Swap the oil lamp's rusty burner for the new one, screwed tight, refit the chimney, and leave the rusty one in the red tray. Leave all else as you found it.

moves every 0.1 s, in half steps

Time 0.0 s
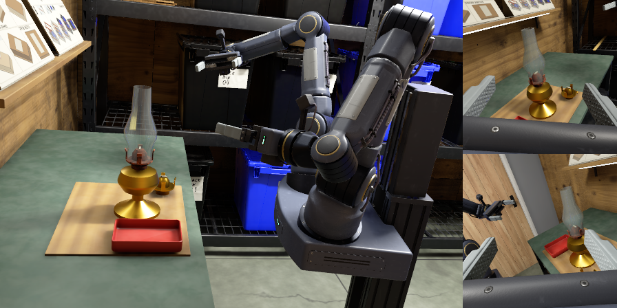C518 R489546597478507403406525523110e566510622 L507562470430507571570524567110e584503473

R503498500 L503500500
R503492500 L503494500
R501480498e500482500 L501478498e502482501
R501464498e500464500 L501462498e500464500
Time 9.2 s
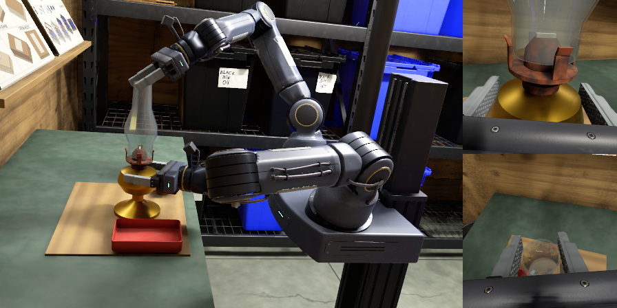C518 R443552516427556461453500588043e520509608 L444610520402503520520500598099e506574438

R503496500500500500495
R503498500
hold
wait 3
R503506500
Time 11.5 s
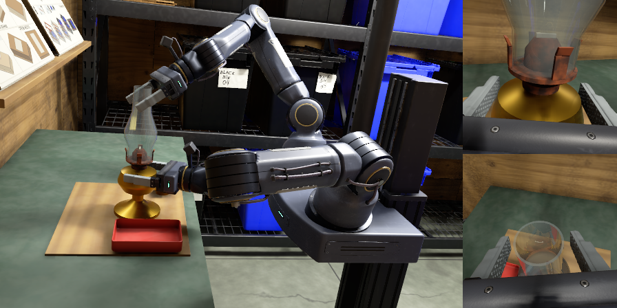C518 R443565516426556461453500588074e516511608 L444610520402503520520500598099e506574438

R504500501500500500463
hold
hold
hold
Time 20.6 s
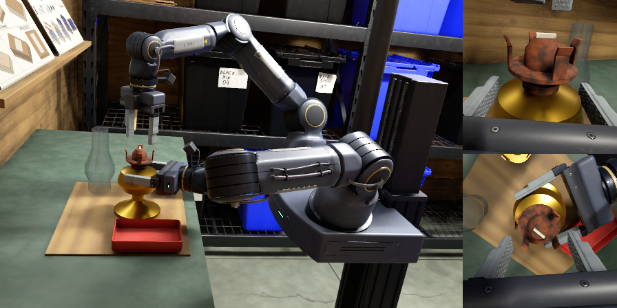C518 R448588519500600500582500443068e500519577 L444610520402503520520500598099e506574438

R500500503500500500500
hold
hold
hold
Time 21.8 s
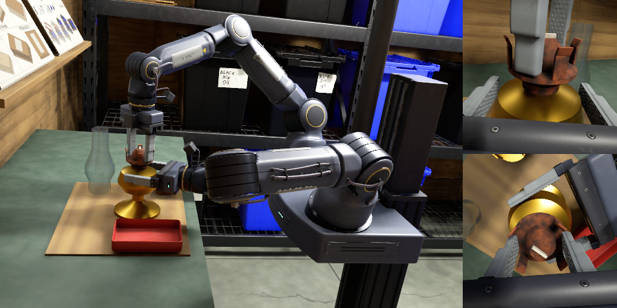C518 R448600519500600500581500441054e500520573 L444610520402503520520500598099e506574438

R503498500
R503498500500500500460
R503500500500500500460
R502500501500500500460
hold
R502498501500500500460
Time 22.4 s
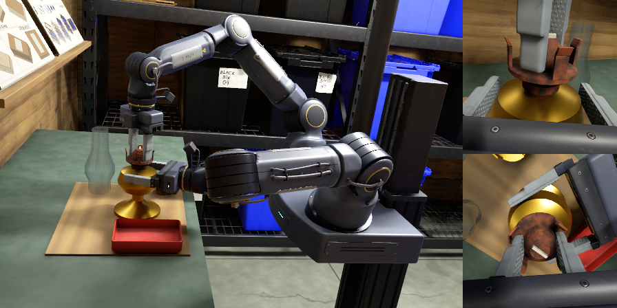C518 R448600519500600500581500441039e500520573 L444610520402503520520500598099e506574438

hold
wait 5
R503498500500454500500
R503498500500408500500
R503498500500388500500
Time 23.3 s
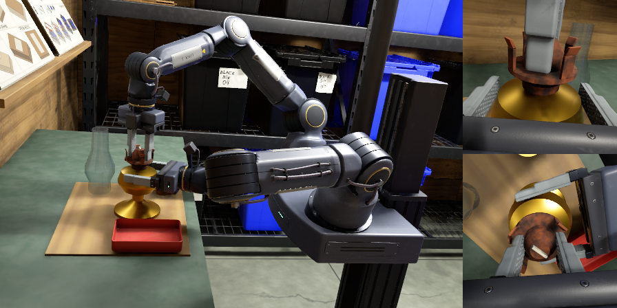C518 R448600519500600500595500469038e499521575 L444610520402503520520500598099e506574438

R503496500500388500500
R503496500500386500500
R503496500500386500500
R503496500498388499500
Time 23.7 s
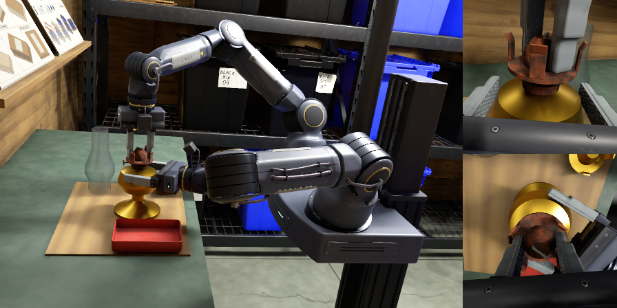C518 R448600519500600501592500540038e496524578 L444610520402503520520500598099e506574438

R503496500498390499500
R503496500500388500500
R503496500500388500500
R503494500500388500500
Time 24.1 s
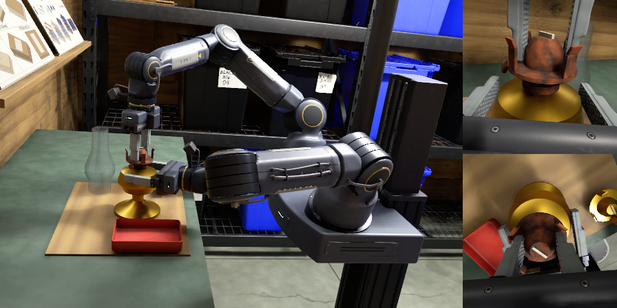C518 R448600519500600500535500594038e494528581 L444610520402503520520500598099e506574438

R503494500500386500500
R503494500500386500500
R504494501500388500500
R504494501500388500500
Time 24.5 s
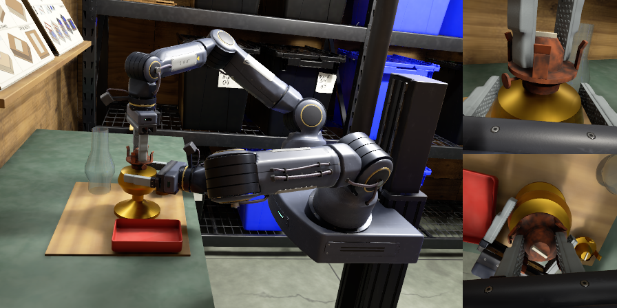C518 R448600519500600500454500589038e491532584 L444610520402503520520500598099e506574438

R503494500500390500500
R502494501500386500500
R502494501500386500500
R502492501500388500500
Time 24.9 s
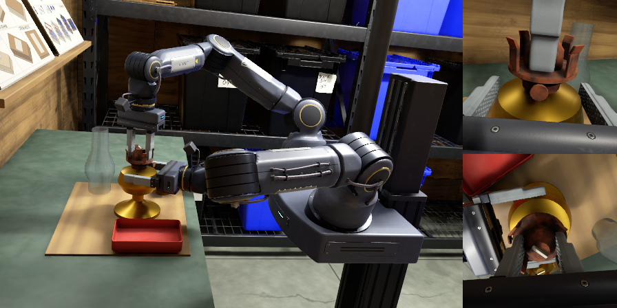C518 R448600519500600500402500518038e489536585 L444610520402504520520500598099e506574438

R503492500500388500500
R503492500500388500500
R503492500500386500500
R502492501500388500500
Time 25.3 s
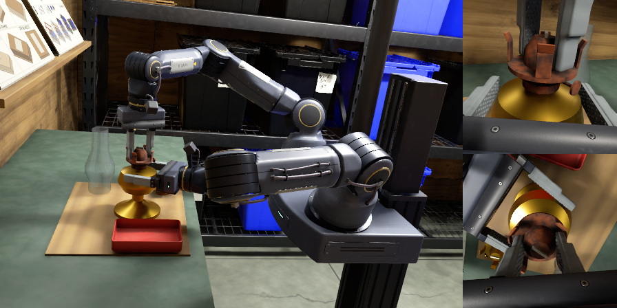C518 R448600519500600500415500448038e487539587 L444610520402503520520500598099e506574438

R502492501500390500500
R502492501500390500500
R502492501500388500500
R503490500500388500500
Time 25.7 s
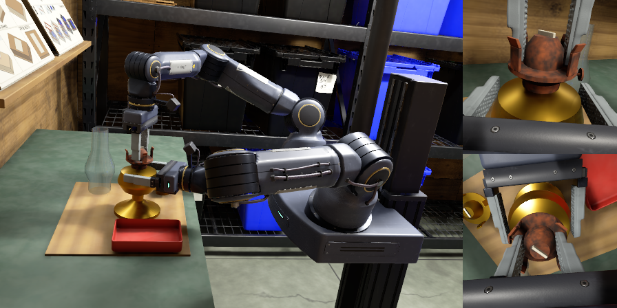C518 R448599519500600500479500402038e486543587 L444610520402504520520500598099e506574438

R503490500500386500500
R503490500500388500500
R504490501499396502500 L502500501
R504490501499432502500
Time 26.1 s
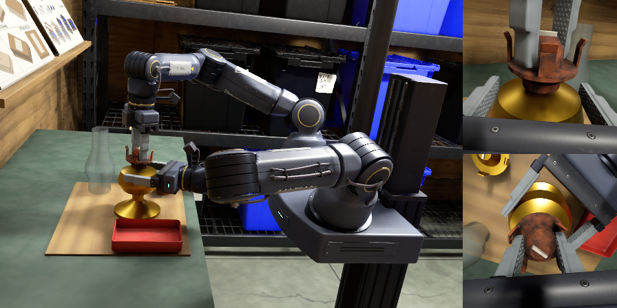C518 R448599519500600500557500418038e485546588 L444610519402503520520500598099e506574438

hold
R503490500
R503490500500500500500
R503490500500500500540
R503490500500500500540
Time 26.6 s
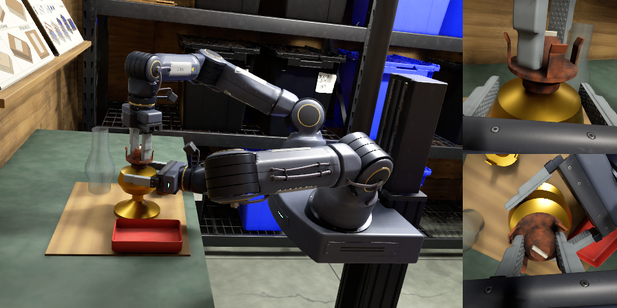C518 R448599519500600500572500431038e485546588 L444610520402503520520500598099e506574438

R503490500500500500540
R503490500500500500540
R503496503500500500540
R503502503500500500527
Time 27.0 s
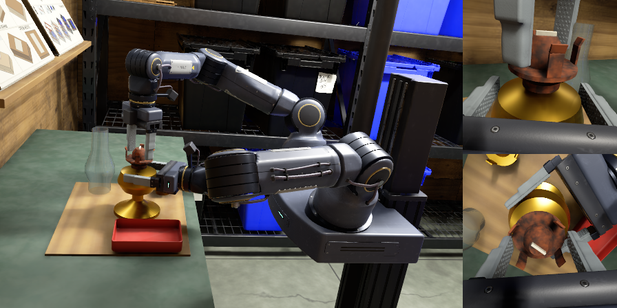C518 R448598519500600500572500431068e485545588 L443610520402503520520500598099e506574438

R502502501
hold
R502500501
hold
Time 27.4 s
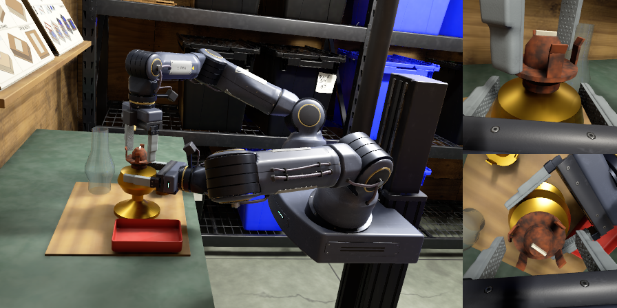C518 R448598519500600500572500431087e485546588 L443610520402503520520500598099e506574438

R502498501500508500500
R502498501500546500500
R503498500500586500500
R503498500500606500500
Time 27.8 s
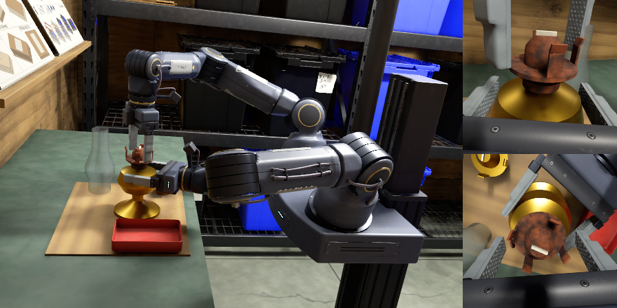C518 R448598519500600500555500416087e485544587 L443610520402503520520500598099e506574438

R503498500500612500500e503492497
R502498501500614500500
R502500501500612500500
R502498501500612500500
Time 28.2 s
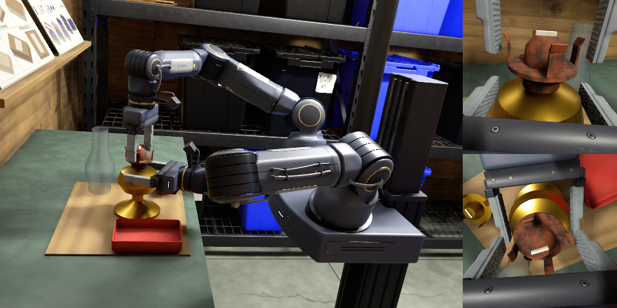C518 R448598519500600500477500403087e486542587 L443610520402503520520500598099e506574438

R502498501500614500500
R502498501500612500500
R503498500499614502500
R503498500499612502500
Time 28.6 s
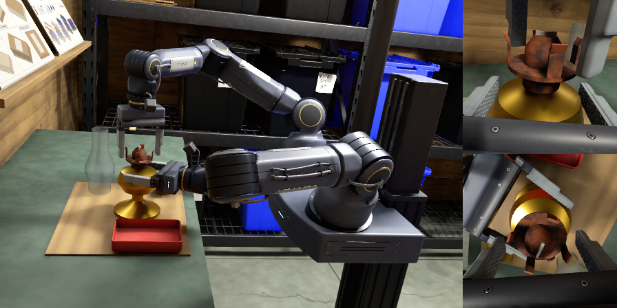C518 R448598519500600500408500461087e488538586 L443610520402503520520500598099e506574438

R502498501500612500500
R502498501500614500500
R502498501500614500500
R502498501500614500500
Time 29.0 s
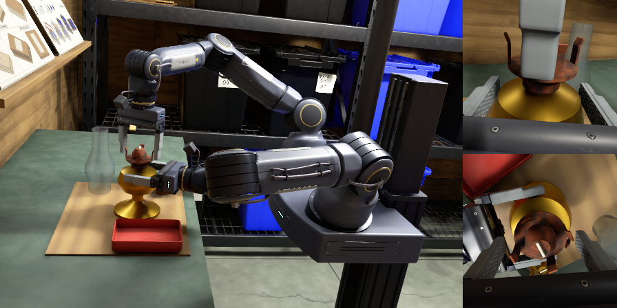C518 R448598519500600500409500541087e490534585 L443610520402503520520500598099e506574438

R503498500500612500500
R503498500500612500500
R502498501500612500500
R502498501500612500500
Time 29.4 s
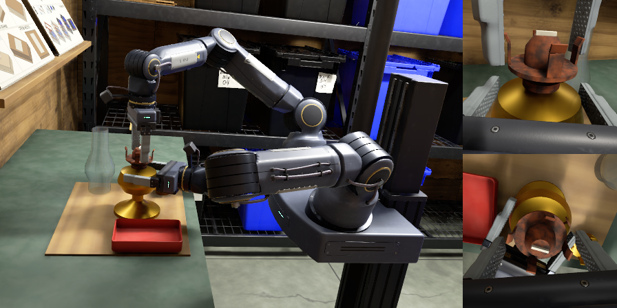C518 R448598519501600500468500595087e492530583 L443610520402503520520500598099e506574438

R503498500502612501500
R503498500502612501500
R503498500500614500500
R502500501500610500500
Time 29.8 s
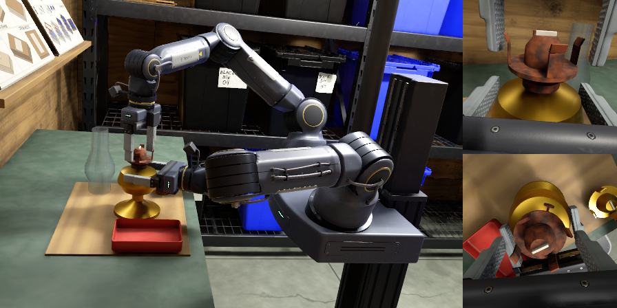C518 R448598519500600500547500588087e495526580 L443610520402503520520500598099e506574438

R502500501500614500500
R502500501500614500500
R503500503500610500500
R502502501500610500500
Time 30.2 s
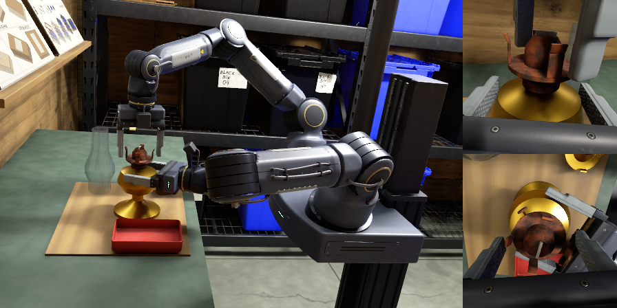C518 R448599519500600500594500535087e497522577 L443610520402503520520500598099e506574438

R502500501502610501460
R502500501502594501460
R503500500500574500460
R503500500500564500500
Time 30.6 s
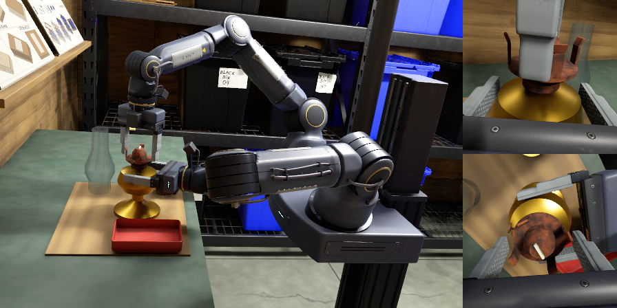C518 R448599519500600500591500458072e500520574 L443610520402503520520500598099e506574438

R502500501500552500472e515488479
R502498501499526502500
hold
R502498501500500500500
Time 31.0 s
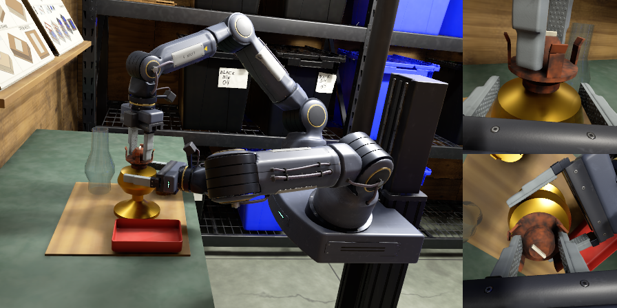C518 R448599519500600500579500438044e502518571 L443610520402503520520500598099e506574438

R502500501500500500460
R503500500500500500460
R503498500500500500490
R503498500500500500490
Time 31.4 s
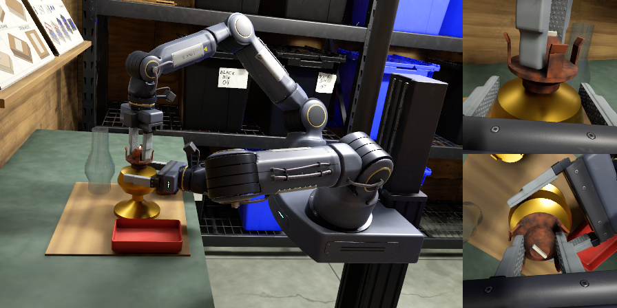C518 R448599519500600500578500438038e502518571 L443610520402503520520500598099e506574438

R503498500500480500490
R503498500500436500500
R503498500500400500500
R503498500500390500500
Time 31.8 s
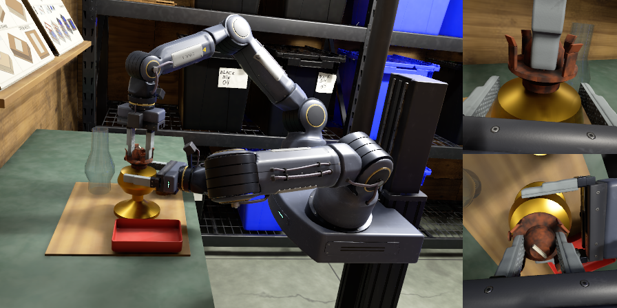C518 R448599519500600500597500474038e500519573 L443610520402503520520500598099e506574438

R503498500500388500500
R504498501500390500500
R504498501500390500500
R504496501500388500500
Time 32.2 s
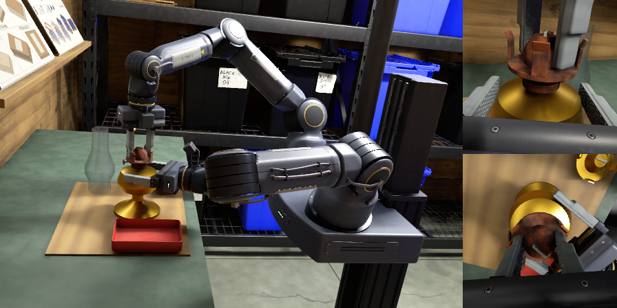C518 R448599519500600500585500552038e498522577 L443610520402503520520500598099e506574438

R504496501500386500500
R504496501501388498500
R504496501501388498500
R504496501500388500500
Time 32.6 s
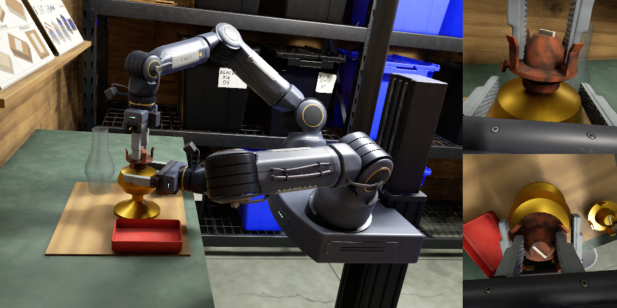C518 R448599519500600500510500600038e495526580 L444610520402503520520500598099e506574438

R504496501500386500500
R504496501501386498500
R504496501501390498500
R504494501500388500500
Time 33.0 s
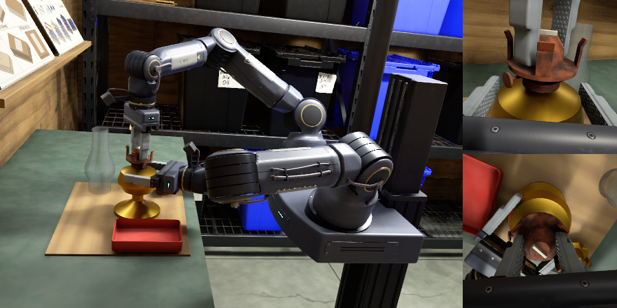C518 R448599519500600500433500574038e492530583 L444610520402503520520500598099e506574438

R504494501500388500500
R504494501500386500500
R504494501500388500500
R504494501500388500500
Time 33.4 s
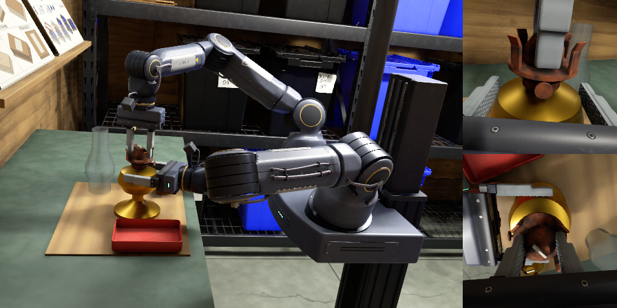C518 R448599519500600500400500500038e490534585 L444610520402503520520500598099e506574438

R503494500500390500500
R503494500500390500500
R503492500500388500500
R504492501500386500500
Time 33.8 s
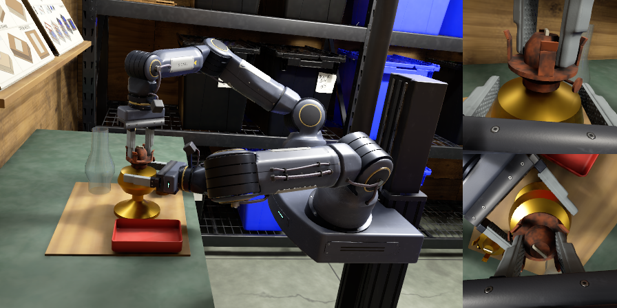C518 R448599519500600500431500428038e488538586 L444610520402503520520500598099e506574438

R504492501500384500500
R503492500500386500500
R503492500500386500500
R503492500500386500500
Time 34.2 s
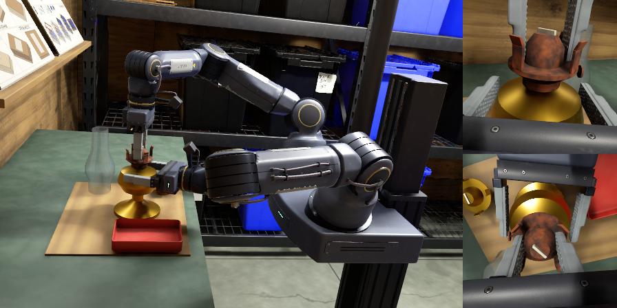C518 R448599519500600500507500400038e486542587 L444610520402503520520500598099e506574438

R503492500500388500500
R503492500500386500500
R503490500500408500500
R503490500500454500500
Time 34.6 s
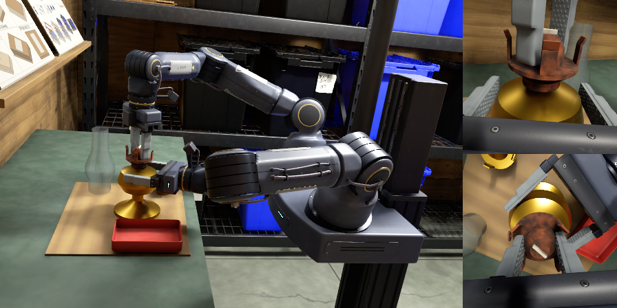C518 R448599519500600500570500429038e485545588 L444610520402503520520500598099e506574438

R503492500500486500500
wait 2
R503492500500500500540
R503492500500500500540
R503492500500500500540
R503492500500500500540
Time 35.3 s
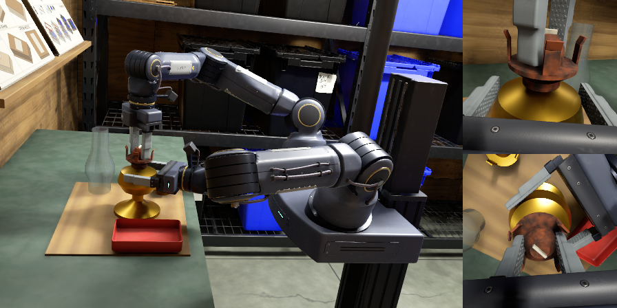C518 R448598519500600500572500430042e485545587 L444610520402503520520500598099e506574438

R504494501500500500540
R503500503500500500532
hold
hold
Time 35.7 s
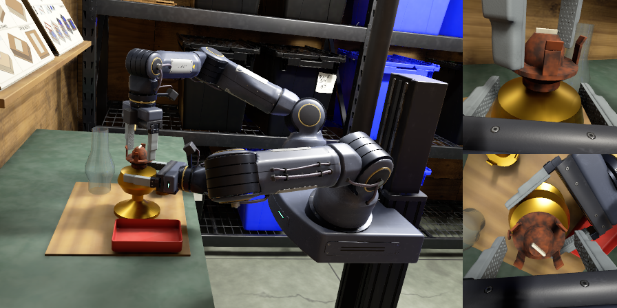C518 R448598519500600500572500431088e485544588 L444610520402503520520500598099e506574438

hold
hold
R502500501500522500500
R502500501500564500500
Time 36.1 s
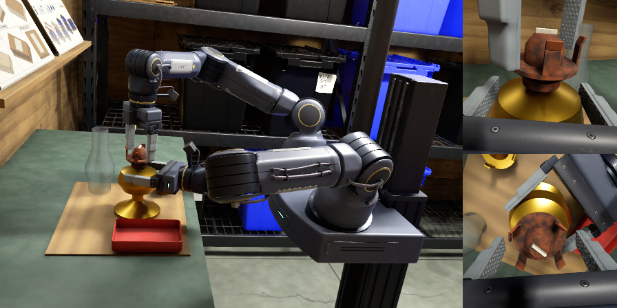C518 R448598519500600500568500427088e485544588 L444610520402503520520500598099e506574438

R502498501500598500500
R503496500500612500500
R503498500500612500500
R502498501500612500500
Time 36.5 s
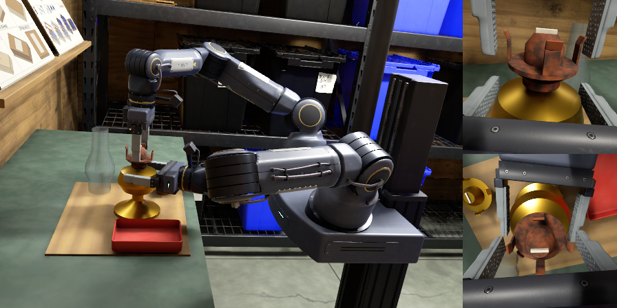C518 R448598519500600500488500401088e487541587 L444610520402503520520500598099e506574438

R502498501500610500500
R502498501500610500500
R503500500499614502500
R502498501499612502500
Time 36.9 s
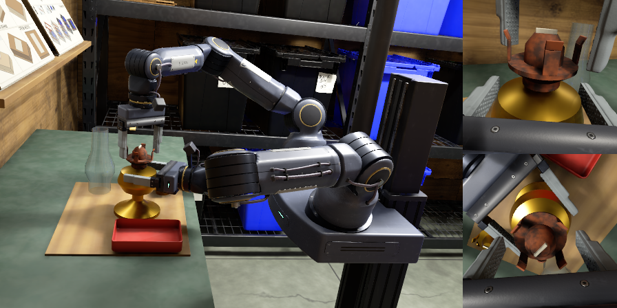C518 R448598519500600500420500441088e488537586 L444610520402503520520500598099e506574438

R502498501500612500500
R503498500500612500500
R503498500500610500500
R502498501500612500500
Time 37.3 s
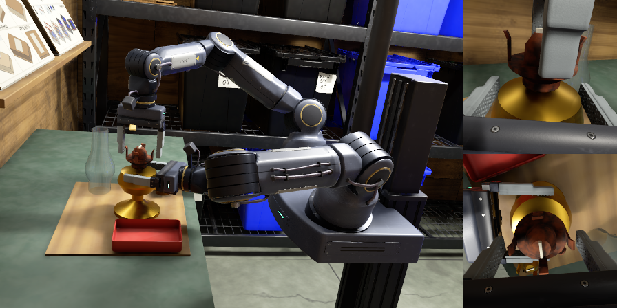C518 R448598519500600500402500518088e490533584 L444610520402503520520500598099e506574438

R502498501500610500500
R502498501499612502500
R502500501499612502500
R503500500500614500500
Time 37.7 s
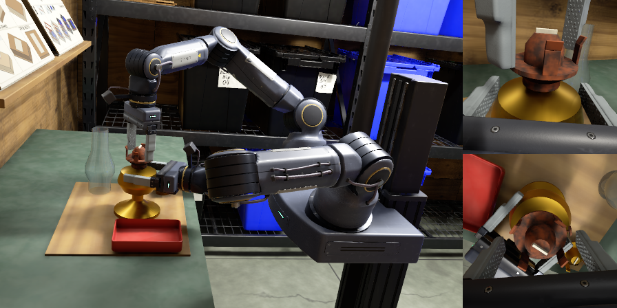C518 R448598519500600500446500584088e493529583 L444610520402503520520500598099e506574438

R503500500500612500500
R502500501500614500500
R502500501500610500500
R502500501500614500500
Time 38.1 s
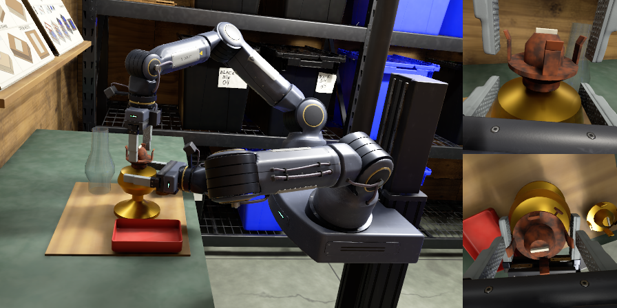C518 R448598519500600500525500597088e495526580 L444610520402503520520500598099e506574438

R502500501500610500460
R502502501500612500460
R503500500500592500460
R503500500500550500461
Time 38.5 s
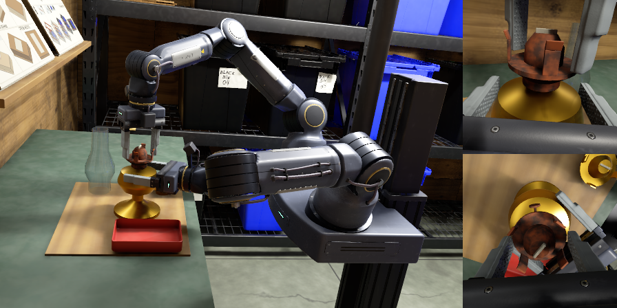C518 R448599519500600500582500557061e498522577 L444610520402503520520500598099e506574438

R502498501500516500500
hold
R502498501500498500460
R502500501500498500460
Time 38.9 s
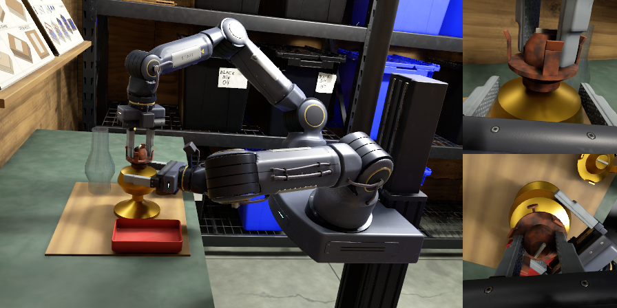C518 R448599519500600500583500555038e498522577 L444610520402503520520500598099e506574438

R503500503500500500490
R503500503500500500490
R503498503500480500490
R503498503500438500500
R502498501500404500500
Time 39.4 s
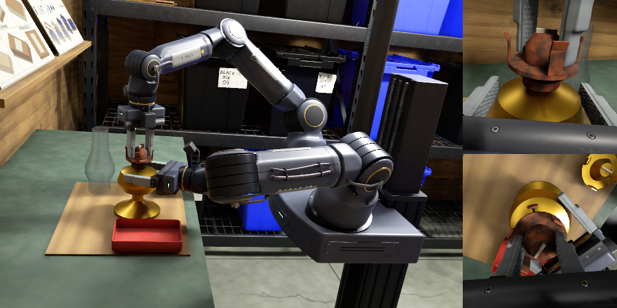C518 R448599519500600500571500571038e497523578 L444610520402503520520500598099e506574438

R502498501500392500500
R502496501500390500500
R503496500500390500500
R503496500500390500500
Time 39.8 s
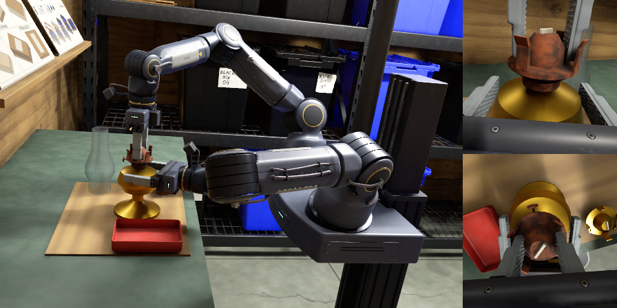C518 R448599519500600500510500600038e494527581 L444610520402503520520500598099e506574438

R503496500500390500500
R503494500500392500500
R503494500500392500500
R503494500500390500500
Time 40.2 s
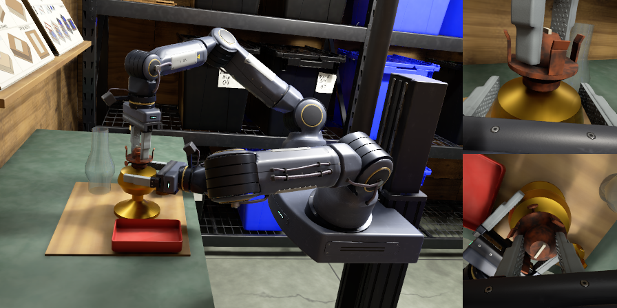C518 R448599519500600500435500576038e492531583 L444610520402503520520500598099e506574438

R503494500500392500500
R503494500500388500500
R503492500499390502500
R503492500500390500500
